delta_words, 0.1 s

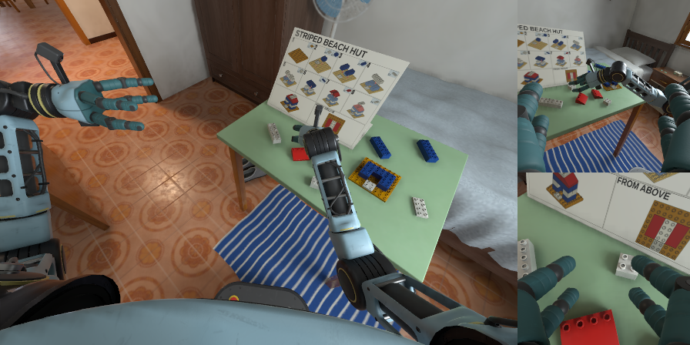R 178 470 502, 14 59 79, 99 -1 -16, 52, tips 19 -34 131, 19 34 131, -19 34 131, -19 -34 131. L -233 230 336, 98 13 17, 20 -21 -96, 112, tips 19 66 131, 19 -66 131, -19 -66 131, -19 66 131. Base. Camera 1260, 0 81 58, 100 0 0

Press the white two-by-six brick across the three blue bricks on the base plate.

R left 57 up 1 away 32 tipaway 1 ccw 11 close 1t500500500i500500500m500500500r500500500 L right 0 B500500500
